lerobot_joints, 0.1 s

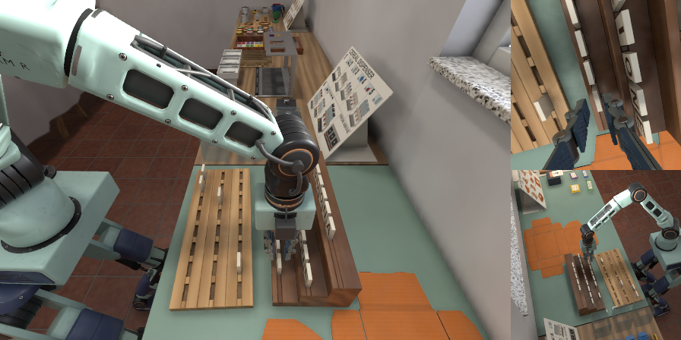R joints 25 36 28 95 -20 54 -80, 553 -37 101, 1 0 -100, 100 2 1, 22. Torso joints 268. Base. Camera 518 -292 580, -3 72 -69, 100 3 -2
{"j1.pos": 24.6, "j2.pos": 35.7, "j3.pos": 28.4, "j4.pos": 94.8, "j5.pos": -20.1, "j6.pos": 54.1, "j7.pos": -80.1, "grip.pos": 16, "t1.pos": 268.1, "forward.pos": 0.0, "left.pos": 0.0, "turn_left.pos": 0.0}

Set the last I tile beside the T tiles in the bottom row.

{"j1.pos": 26.9, "j2.pos": 29.7, "j3.pos": 30.3, "j4.pos": 97.1, "j5.pos": -17.3, "j6.pos": 57.5, "j7.pos": -81.8, "grip.pos": 16, "t1.pos": 268.1, "forward.pos": -0.2, "left.pos": 0.2, "turn_left.pos": 0.0}
